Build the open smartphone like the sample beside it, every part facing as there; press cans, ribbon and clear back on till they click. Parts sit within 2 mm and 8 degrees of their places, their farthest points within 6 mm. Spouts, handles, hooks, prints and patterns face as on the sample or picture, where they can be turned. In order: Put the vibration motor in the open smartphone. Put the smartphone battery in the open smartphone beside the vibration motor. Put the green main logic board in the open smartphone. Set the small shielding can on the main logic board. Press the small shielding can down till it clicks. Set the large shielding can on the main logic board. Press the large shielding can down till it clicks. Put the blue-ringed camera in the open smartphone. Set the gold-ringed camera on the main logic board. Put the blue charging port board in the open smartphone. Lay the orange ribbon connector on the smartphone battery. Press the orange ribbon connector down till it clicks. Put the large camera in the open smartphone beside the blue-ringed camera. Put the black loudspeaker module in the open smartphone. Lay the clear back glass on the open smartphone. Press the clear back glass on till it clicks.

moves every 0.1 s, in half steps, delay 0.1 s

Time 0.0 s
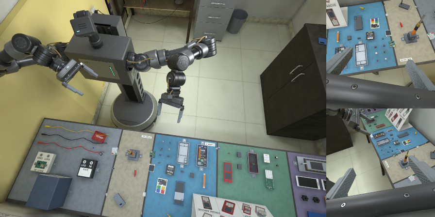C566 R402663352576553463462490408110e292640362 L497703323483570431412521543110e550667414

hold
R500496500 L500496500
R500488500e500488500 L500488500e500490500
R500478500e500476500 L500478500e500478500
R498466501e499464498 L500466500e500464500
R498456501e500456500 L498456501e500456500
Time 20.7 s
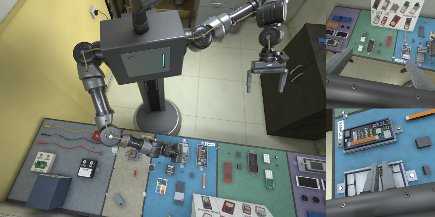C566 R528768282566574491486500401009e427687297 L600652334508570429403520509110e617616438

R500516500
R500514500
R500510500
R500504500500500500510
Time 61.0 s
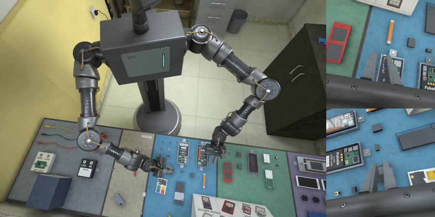C566 R504763263566574489483500401013e407679290 L562757271491579439401500514017e607660343

R576510577500496500500e554514512
R567514566500496500500
R555518545
R540520528
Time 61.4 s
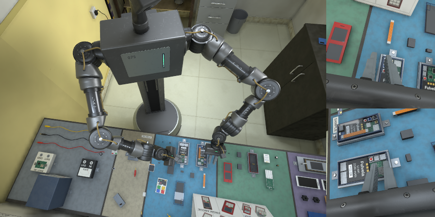C566 R519766278566574491486500401013e417682293 L562757271491579439401500514017e607660343

R521514512
R506506504
hold
hold
R500504500
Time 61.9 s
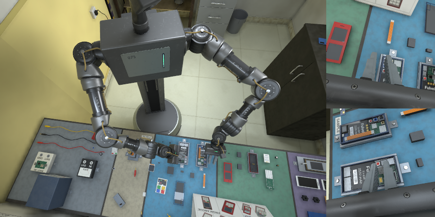C566 R522768280566574491486500401013e423685295 L562757271491579439401500514017e607660343

R503510501
R503514501
R500512500
R497508499
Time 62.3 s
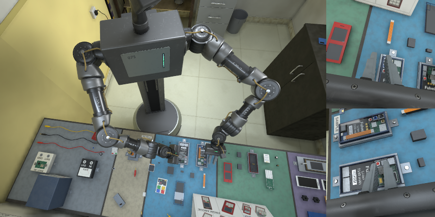C566 R523770280566574491486500401013e423686295 L562757271491579439401500514017e607660343

R498504501500500500510
R500502500500500500504
hold
R500500500
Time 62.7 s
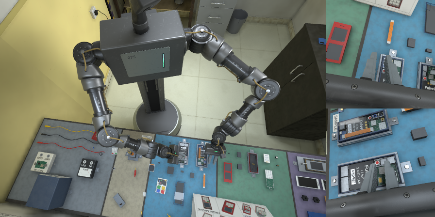C566 R523771280566574491486500401017e424686296 L562757271491579439401500514017e607660343

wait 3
R500496500
R500492500
hold
R497498499
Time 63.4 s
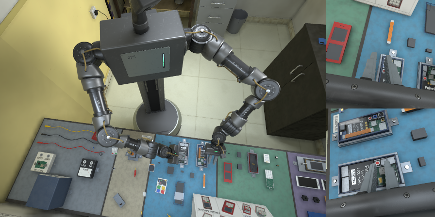C566 R523770280566574491486500401017e423686296 L562757271491579439401500514017e607660343

hold
R498500501500500500483
hold
hold
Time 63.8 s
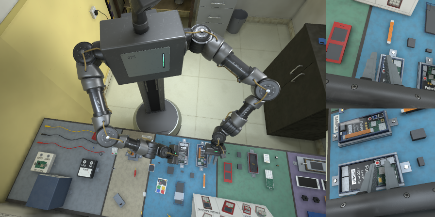C566 R522770280566574491486500401017e423686296 L562757271491579439401500514017e607660343

hold
hold
hold
R500502500
R500504500
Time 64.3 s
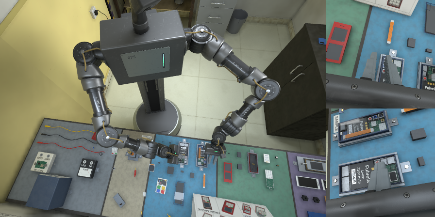C566 R522770280566574491486500401000e423686296 L562757271491579439401500514017e607660343

R500506500
R500508500
R498510501
R498514501
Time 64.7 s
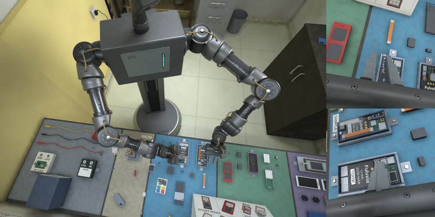C566 R523771280566574491486500401000e423686296 L562757271491579439401500514017e607660343

R496518502
R496522502
R496526500
R496526500
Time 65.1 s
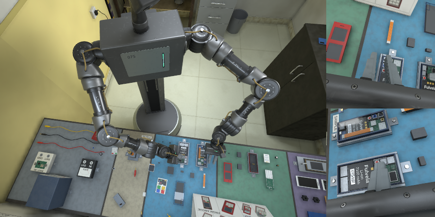C566 R523771280567573490486500401000e423687296 L562757271492579439401500514017e607660343

R496526500
hold
hold
R498508501
R500488500502502504525
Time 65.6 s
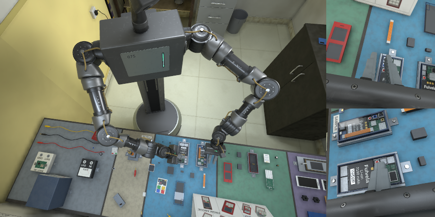C566 R523771280568573490486500401000e423687297 L562757271492579439401500514017e607660343

R496470497502506504500
R490456489501514502500
R475460481498524501500
R463470469500534500500
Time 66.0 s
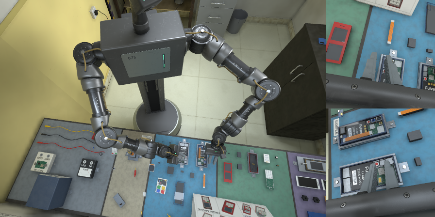C566 R522767279566574488482500402024e421684294 L562757270491579439401500514017e607660343

R454478460500538500500
R452486456500538500500
R452492456500538500500
R452492456500540500500
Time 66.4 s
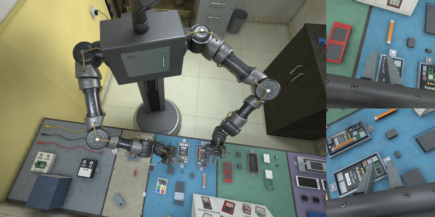C566 R514762272561574472459500409025e413684293 L562757271491579439401500514017e607660343

R451492457500540500500
R452494459500540500500
R449496458500540500500
R451496457500538500500
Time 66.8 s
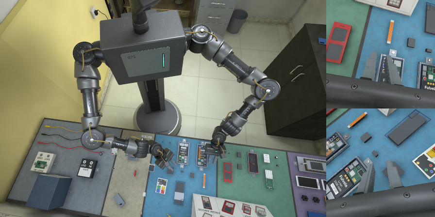C566 R504760263551574457436500424025e407685293 L562757271491579439401500514017e607660343

R450496455498540501500
R450498455498540501500
R449498458500540500500
R450500460500538500500
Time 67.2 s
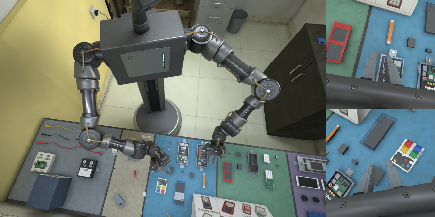C566 R494760254538574444417500444025e405687294 L562757271491579439401500514017e607660343

R451500457500538500500
R449502458500540500500
R451502457500540500500
R452506459500540500500
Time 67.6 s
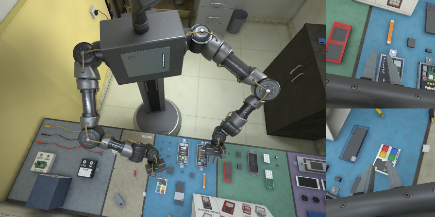C566 R484760246522574437405501467025e404689296 L562757271491579439401500514017e607660343

R453510462501538502500
R458514467501534502500
R467516473498528501500
R475516481498520501500
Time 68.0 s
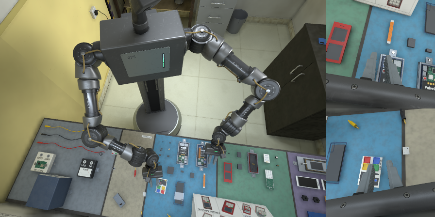C566 R475761238505575434400500493025e406692298 L562757271491579439401500514017e607660343

R487510491500512500500
R494502496
hold
hold
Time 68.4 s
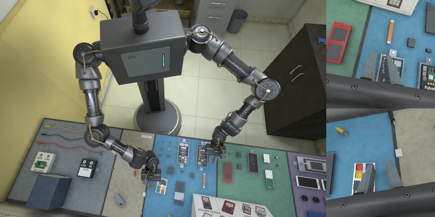C566 R472764236498574433400500503025e408694299 L562757271491579439401500514017e607660343

hold
R486508489498502501503
R472516478498504501500
R460524468500504500500
R457524465502504499500
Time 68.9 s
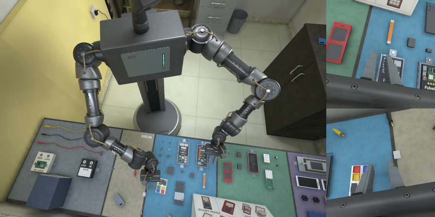C566 R470765234497574433400500504028e408693298 L562757271491579439401500514017e607660343

R458526467500506500500
R465524473
R475524481500504500500
R480520485
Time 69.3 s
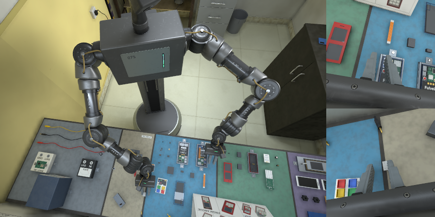C566 R462770227495574433400500507028e407693298 L562757271492579439401500514017e607660343

R489518492
R494512496
R500508500
hold
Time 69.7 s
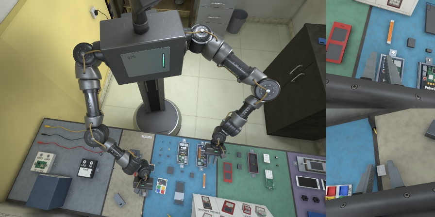C566 R459774225494574433400500508028e408694299 L562757271491579439401500514017e607660343

hold
R497500499500500500497
hold
hold
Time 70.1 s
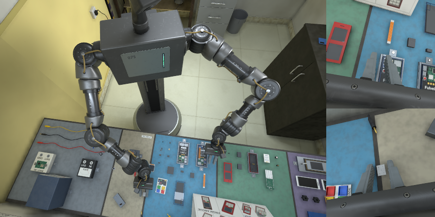C566 R459774225495574433400500508026e408694299 L562757271491579439401500514017e607660343

R500498500500500500497
hold
R500500500500500500497
R500500500
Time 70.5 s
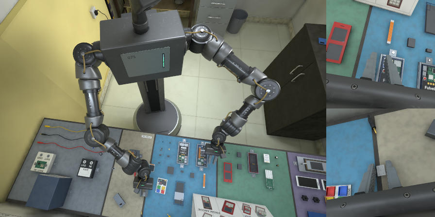C566 R459774225495574433400500508019e408694299 L562757271491579439401500514017e607660343

R500500500500500500497
hold
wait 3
R501492502
R501484502
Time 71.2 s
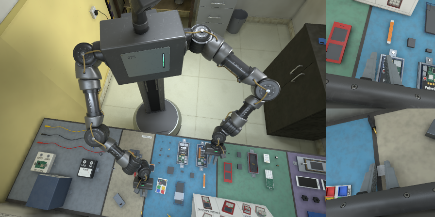C566 R459774225494574433400500508017e408694299 L562757271491579439401500514017e607660343

R504470505500494500500
R511460510500484500500
R529460524499472498500
R544468537500464500500
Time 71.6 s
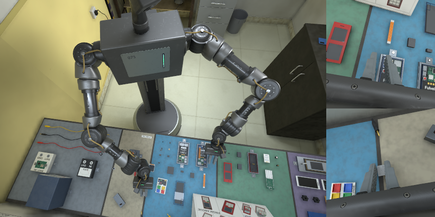C566 R460769226498574433400500503017e404692297 L562757271491579439401500514017e607660343

R555476545500460500500
R560482547500458500500
R558488548500458500500
R559490549500458500500
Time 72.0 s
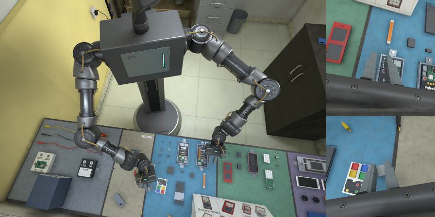C566 R470764234515574435403500478017e399688295 L562757271491579439401500514017e607660343

R559492549500458500500
R559492549502458499500
R559494549502458499500
R560498551500458500500
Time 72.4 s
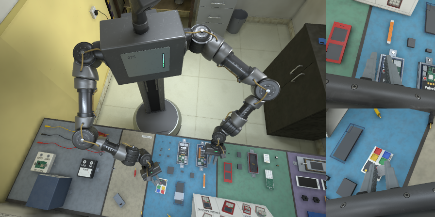C566 R481762243533574441413500451017e398685294 L562757271491579439401500514017e607660343

R560500551499458498500
R560500551499460498500
R557502550500460500500
R560504551500458500500
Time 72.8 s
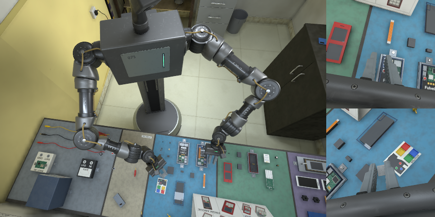C566 R493762254548574453430500429017e400684293 L562757271491579439401500514017e607660343

R557506550502458499500
R557508550502458499500e537490493
R556508548500460500500
R557510550500460500500
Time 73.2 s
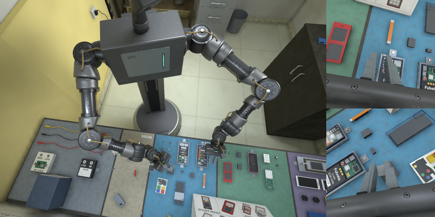C566 R504763264559574469453500412017e406683292 L562757271491579439401500514017e607660343

R551514547500462500500
R543516539500466500500
R532518529500474500500
R523516520500480500500
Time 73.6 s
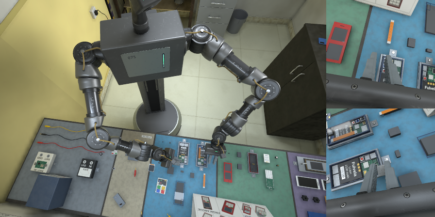C566 R515766273565574485478500403017e415682292 L562757271491579439401500514017e607660343

R510510511
R502504504
hold
hold
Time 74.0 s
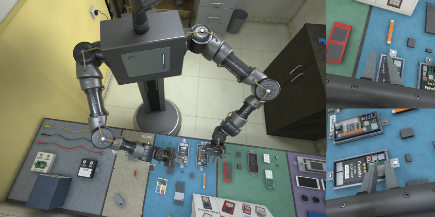C566 R518768276566574491486500401017e419683293 L562757271491579439401500514017e607660343

hold
R502504499500498500500
R503508501
R503510501
R501508502
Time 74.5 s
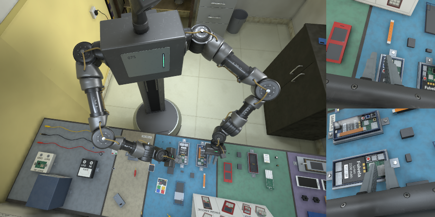C566 R518769275567574491487500401017e420684294 L562757271491579439401500514017e607660343

hold
R497504499500500500504
hold
hold
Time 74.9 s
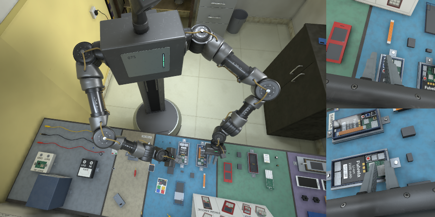C566 R518770276567574491487500401017e420684294 L562757271491579439401500514017e607660343

hold
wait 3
R499498503500500500479
hold
hold
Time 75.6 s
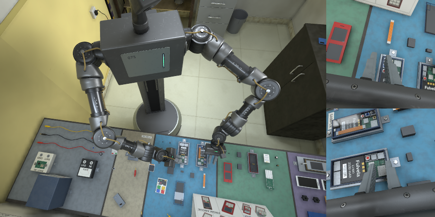C566 R518770276567574491487500401021e420684294 L562757271491579439401500514017e607660343

hold
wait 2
R500500500
R500502500
R500506500
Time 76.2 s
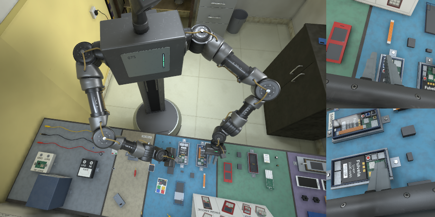C566 R518770276567574491487500401000e420684294 L562757271491579439401500514017e607660343

R500508500
R500508500
R498510501
R498516501
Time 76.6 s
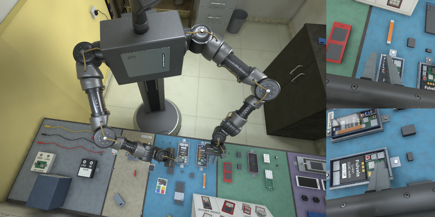C566 R518771276567574491487500401000e420685294 L562757271491579439401500514017e607660343

R496520502
R496522502
R496526502
R496528502
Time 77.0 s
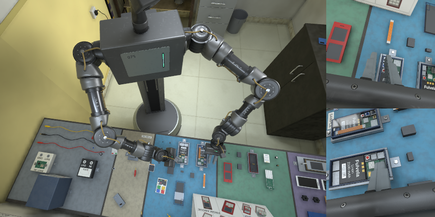C566 R518771276568573491487499401000e420686295 L562757271492579439401500514017e607660343

hold
hold
R498508501
R498486501503500505520
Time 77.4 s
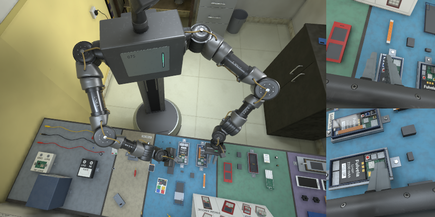C566 R518771276568573491487499401000e420686295 L562757271492579439401500514017e607660343

R493464508502504504500
R482444518500506500500
R455442539499510498500
R435450558499514498500
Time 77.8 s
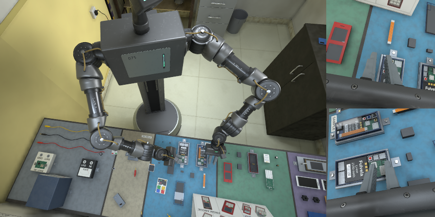C566 R517766277567574490485500401020e416682292 L562757270491579439401500514017e607660343

R421458567500518500500
R416464569500518500500
R411472565501516497500
R404480559501516497500e405504519
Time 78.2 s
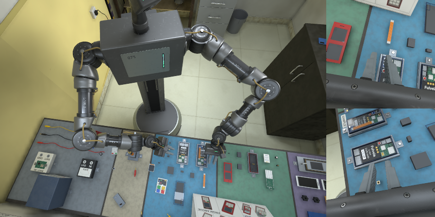C566 R502757289565574482474499403020e398680291 L562757271491579439401500514017e607660343

R397486549499518498500e401504525
R394492542499518498500
R390498535499518498500
R388500529502518499500
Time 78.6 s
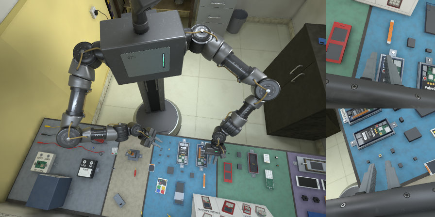C566 R482753299564572474463500407020e378681296 L562757271491579439401500514017e607660343

R385500528500518500500
R387500528499516498500
R387502528499516498500
R386502526499518498500e399492586
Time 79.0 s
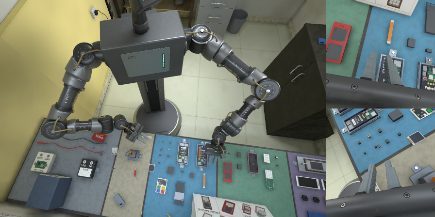C566 R460753305561572467452500412020e356683308 L562757271491579439401500514017e607660343

R386500526499518498500e407484589
R387502528499518498500e414478590
R389500527499518498500e422470588
R386502526497518499500e430462585
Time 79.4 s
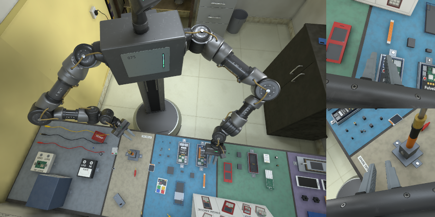C566 R437753309557572460442500419020e336680326 L562757271491579439401500514017e607660343

R388502520497518499500
R385508515499518498500
R385512504499518498500
R384516493499518498500
